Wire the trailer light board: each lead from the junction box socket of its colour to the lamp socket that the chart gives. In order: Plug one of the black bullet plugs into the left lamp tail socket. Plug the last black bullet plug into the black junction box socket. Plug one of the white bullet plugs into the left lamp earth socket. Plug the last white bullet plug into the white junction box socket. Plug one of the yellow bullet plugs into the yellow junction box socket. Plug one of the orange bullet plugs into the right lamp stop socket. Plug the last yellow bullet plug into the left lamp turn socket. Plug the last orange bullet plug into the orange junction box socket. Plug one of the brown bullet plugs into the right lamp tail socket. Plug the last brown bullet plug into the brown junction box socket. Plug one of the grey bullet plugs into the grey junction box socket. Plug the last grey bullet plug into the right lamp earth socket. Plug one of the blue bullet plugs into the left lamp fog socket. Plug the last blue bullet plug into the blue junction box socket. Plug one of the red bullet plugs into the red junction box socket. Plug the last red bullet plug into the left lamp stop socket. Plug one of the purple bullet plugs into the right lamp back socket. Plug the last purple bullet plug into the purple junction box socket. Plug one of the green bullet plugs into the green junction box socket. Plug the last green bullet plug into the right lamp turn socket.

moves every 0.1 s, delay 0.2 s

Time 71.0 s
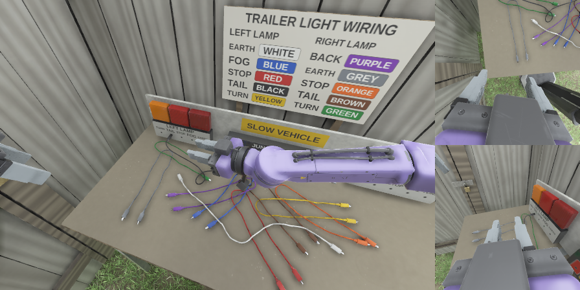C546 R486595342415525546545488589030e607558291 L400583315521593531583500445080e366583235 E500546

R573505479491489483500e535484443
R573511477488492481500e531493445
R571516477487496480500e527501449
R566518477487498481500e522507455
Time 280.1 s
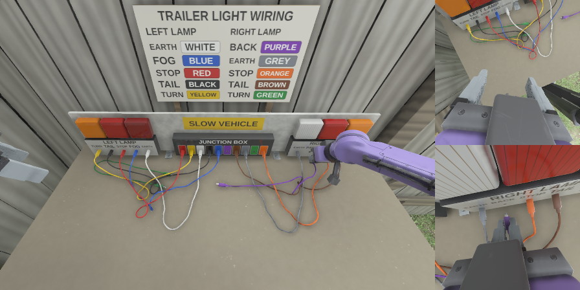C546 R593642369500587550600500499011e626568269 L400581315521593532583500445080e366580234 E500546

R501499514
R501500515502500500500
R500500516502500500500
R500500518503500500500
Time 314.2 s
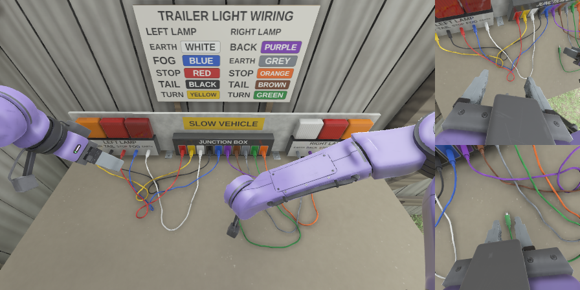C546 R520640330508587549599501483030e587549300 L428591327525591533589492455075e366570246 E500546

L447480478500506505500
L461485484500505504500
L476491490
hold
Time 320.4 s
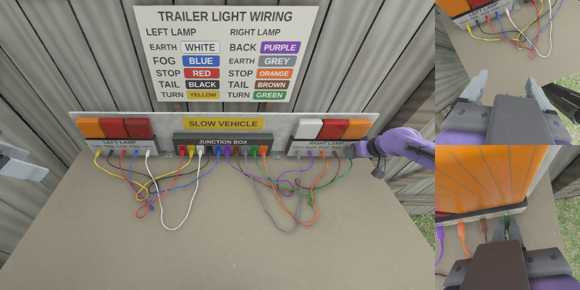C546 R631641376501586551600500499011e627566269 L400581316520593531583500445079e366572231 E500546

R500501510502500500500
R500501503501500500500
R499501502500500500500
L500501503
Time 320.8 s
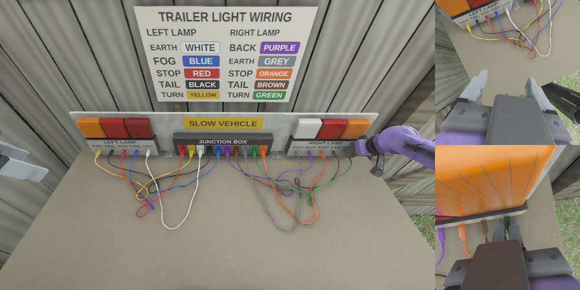C546 R631641377500587550600500499011e626566272 L400581316520593532583500445079e366572231 E500546

R499501503
R499501503 L500500502
hold
hold
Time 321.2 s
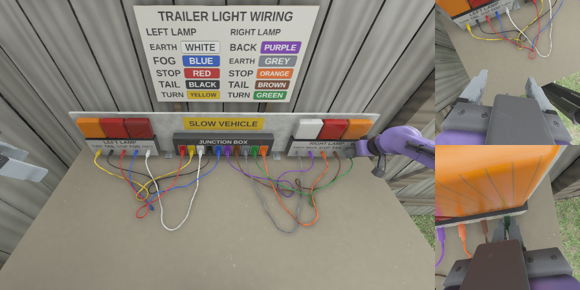C546 R631641375501587550600500499011e626566269 L400581316520593531583500445079e366572230 E500546

R499501503501500501512 L500501502
hold
hold
hold
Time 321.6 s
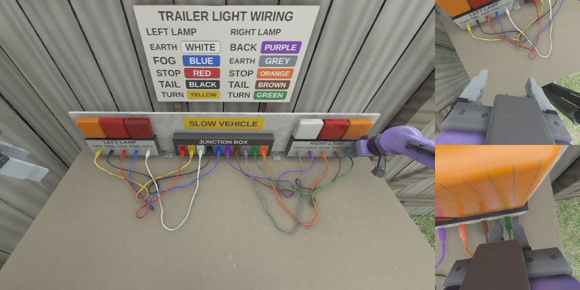C546 R631641376500587550600500499023e626566269 L400581316520593531583500445079e366572230 E500546

R501494496
R501487492 L501500500
R498475483500499500504
R493462472499496500500 L500500500
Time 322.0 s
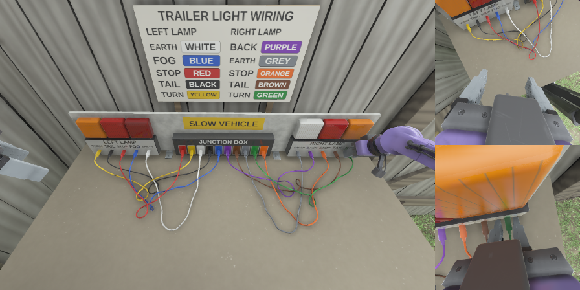C546 R631641375500586550600501499023e626566269 L400581316520593531583500445079e366572230 E500546

R485451459498492500513
R477445447497487499500
R471443440496484499510
R468443436495482499500
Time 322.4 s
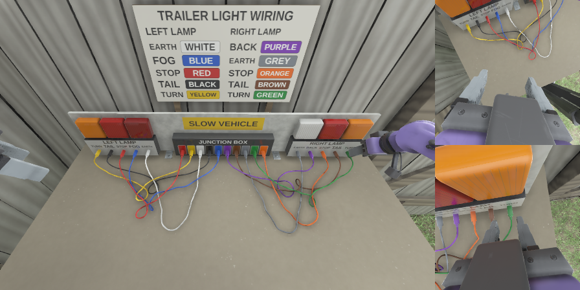C546 R628629366498587550600501503038e630565258 L400581316520593531583500445079e366572230 E500546

R467442435495481499511
R466443434494480499500
R467442434494480499511
R467442434494480498500
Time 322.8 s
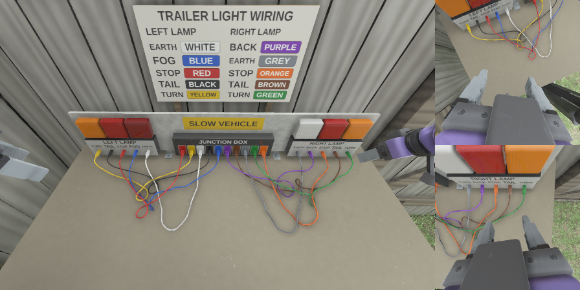C546 R618610346490589545597500522059e634575241 L400581316520593531583500445079e366572230 E500546

R469445436495481498510
R472450441495482498500
R477459451496485498500
R483469464496489499500
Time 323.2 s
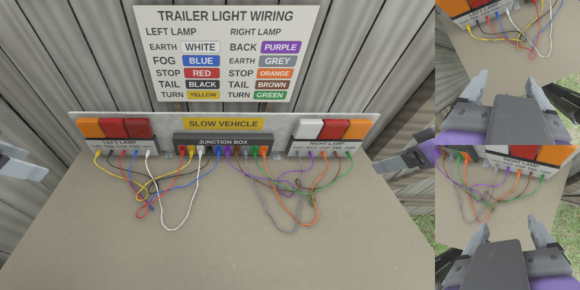C546 R608592325483591537591500542080e634582233 L400581316520593531583500445079e366572230 E500546

R489481478497493499500
R494490489
hold
hold
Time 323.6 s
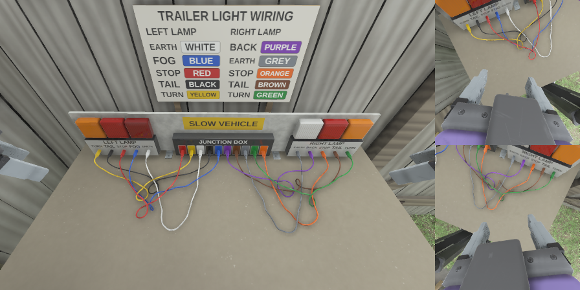C546 R602582314480592532585500553080e634582232 L400581316520593531583500445079e366572230 E500546

hold
hold
hold
hold
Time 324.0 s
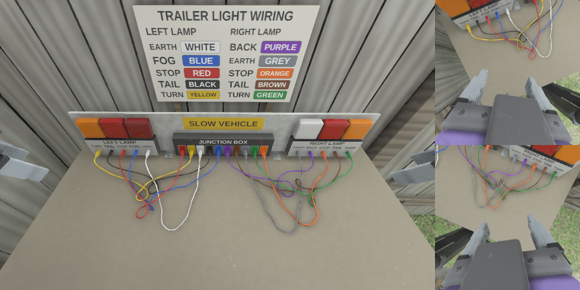C546 R602581313480593531584500554080e634581232 L400581316520593531583500445079e366572230 E500546

hold
hold
hold
hold
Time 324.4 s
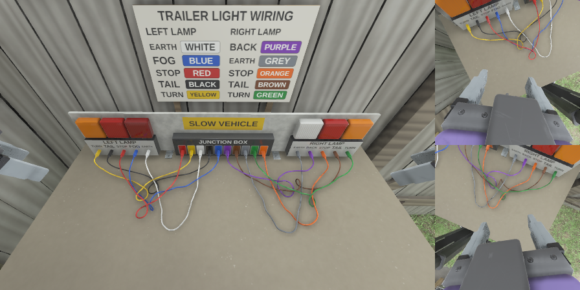C546 R602581313480593531584500554080e634581232 L400581316520593531583500445079e366572230 E500546

hold
hold
hold
hold
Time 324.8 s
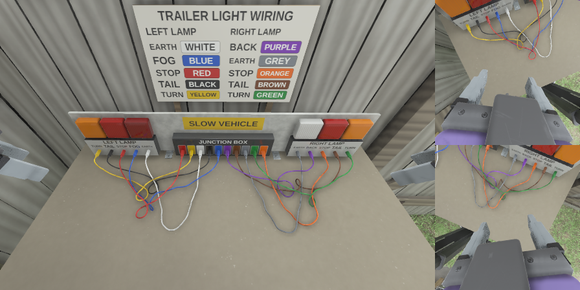C546 R602581313480593531584500554080e634581232 L400581316520593531583500445079e366572230 E500546

done
